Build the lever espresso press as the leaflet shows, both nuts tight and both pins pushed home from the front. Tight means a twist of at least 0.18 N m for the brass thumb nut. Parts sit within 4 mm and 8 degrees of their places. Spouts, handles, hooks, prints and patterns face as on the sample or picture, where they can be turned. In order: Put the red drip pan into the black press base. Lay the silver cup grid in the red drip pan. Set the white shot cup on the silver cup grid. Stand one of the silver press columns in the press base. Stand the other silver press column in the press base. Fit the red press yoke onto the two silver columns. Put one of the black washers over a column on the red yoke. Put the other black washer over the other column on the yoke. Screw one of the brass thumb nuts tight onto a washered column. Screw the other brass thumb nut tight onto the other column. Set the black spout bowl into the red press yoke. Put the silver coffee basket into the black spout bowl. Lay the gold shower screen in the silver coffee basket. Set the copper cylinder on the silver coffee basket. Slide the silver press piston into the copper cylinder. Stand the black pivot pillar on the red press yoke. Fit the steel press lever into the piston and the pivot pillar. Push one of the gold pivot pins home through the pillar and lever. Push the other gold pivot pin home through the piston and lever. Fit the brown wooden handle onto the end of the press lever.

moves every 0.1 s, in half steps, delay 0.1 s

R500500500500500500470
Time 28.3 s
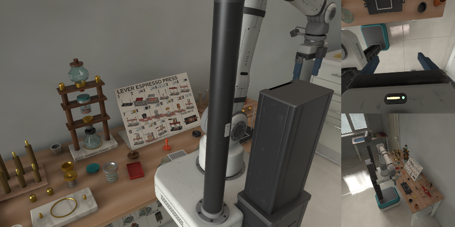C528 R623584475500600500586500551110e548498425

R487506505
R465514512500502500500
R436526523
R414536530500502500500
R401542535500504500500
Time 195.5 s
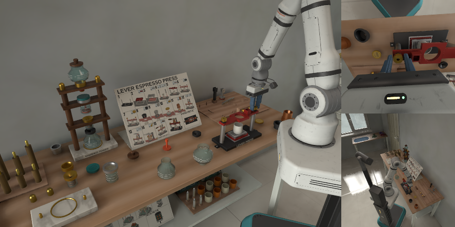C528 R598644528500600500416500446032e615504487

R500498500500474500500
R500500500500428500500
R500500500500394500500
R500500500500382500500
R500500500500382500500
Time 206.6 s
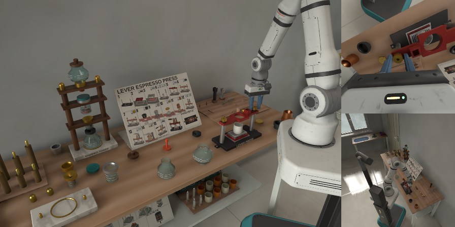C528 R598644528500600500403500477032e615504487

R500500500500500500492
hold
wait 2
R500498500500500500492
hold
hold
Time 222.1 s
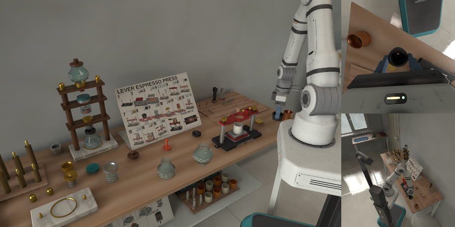C528 R629653534500600500456500410054e628506496

R438408476500492500500
R434412475500492500500
R427420474499492501500
R414442470499490501500
R402468465499488501500
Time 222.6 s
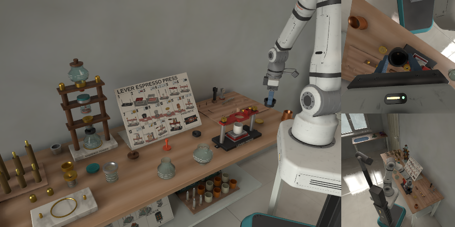C528 R611631527500600501462501407054e625498470

R395492461500488500500
R392506461499488501500
R396520463499488501500
R408530468499488501500
R432534476
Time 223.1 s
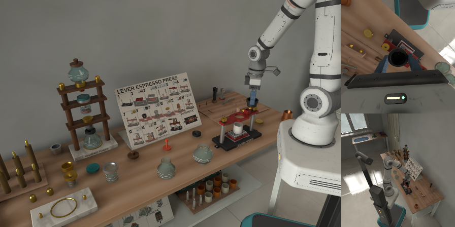C528 R585631518501600501472501404054e617499471

R457530485500496503500
R481518494
R494508497
R500502500
hold
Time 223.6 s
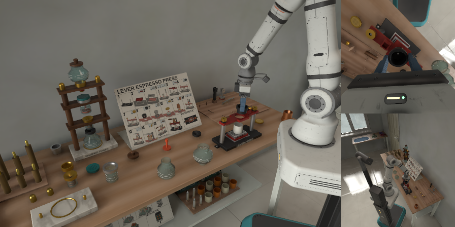C528 R577636515500600501475501403054e612500474

hold
hold
R493508502499500499500
R487516502
R489520503
R497518500
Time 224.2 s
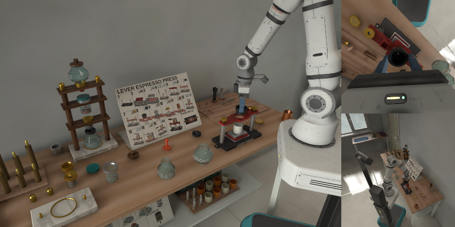C528 R576637515500600500475500403054e610501476

R500514500
R501512499
R501508501
hold
R500500503
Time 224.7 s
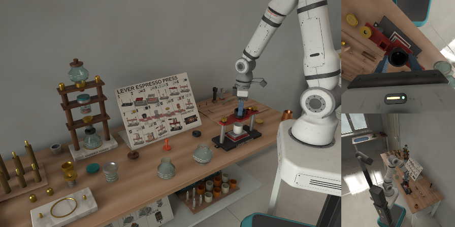C528 R576641515500600500475500403054e607503479

hold
R496500502
R496500499
R497500497
R501500496
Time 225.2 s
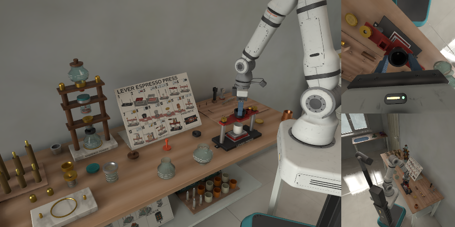C528 R575641515501600500475500403054e607503479

R503500497
R504502498
R503512500
R501522501
R499524501
